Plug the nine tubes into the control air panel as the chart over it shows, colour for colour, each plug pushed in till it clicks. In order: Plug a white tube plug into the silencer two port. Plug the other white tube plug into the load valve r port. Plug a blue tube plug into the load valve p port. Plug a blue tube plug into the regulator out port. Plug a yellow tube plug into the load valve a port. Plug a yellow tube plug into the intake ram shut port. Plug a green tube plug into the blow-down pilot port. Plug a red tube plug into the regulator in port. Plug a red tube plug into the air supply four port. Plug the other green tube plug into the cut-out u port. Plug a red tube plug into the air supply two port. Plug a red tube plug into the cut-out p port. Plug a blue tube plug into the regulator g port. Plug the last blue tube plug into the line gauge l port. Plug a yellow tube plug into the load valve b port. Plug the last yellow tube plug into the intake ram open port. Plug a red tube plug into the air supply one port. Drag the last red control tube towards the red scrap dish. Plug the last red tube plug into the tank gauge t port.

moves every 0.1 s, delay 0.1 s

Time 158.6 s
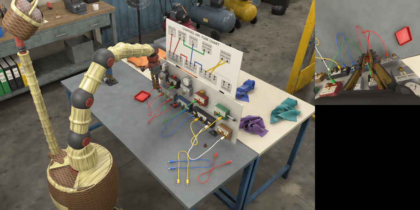C538 R498784672508600504448501586011e432687587

R523518534502485499500
R519513520502494499500
R513509510501498499500
R507504503
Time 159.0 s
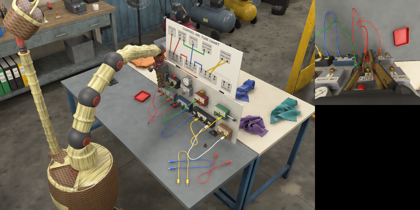C538 R506791683508600506437501577011e439696596

hold
hold
hold
hold
